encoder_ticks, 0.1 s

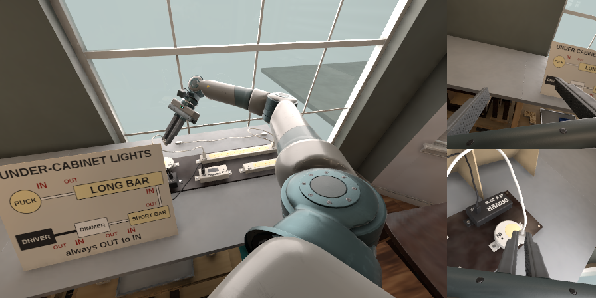R joints 72 61 -69 80 -57 75 -84, 656 -349 126, 10 71 -70, 98 4 19, 13. L joints -14 54 56 125 -75 74 -1, 461 471 274, 76 -55 -35, -45 -83 32, 128. Torso joints 632. Base. Head -50 41. Camera 107 -65 566, 48 -58 -65, -77 -64 0
2871,2743,1268,2957,1398,2905,1092,13,1885,2662,2690,3469,1189,2892,2041,128,632,0,0,2048,1476,2511

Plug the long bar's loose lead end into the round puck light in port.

2785,2774,1280,2980,1516,2851,1135,0,1884,2660,2688,3470,1188,2891,2039,128,634,0,0,2048,1477,2511
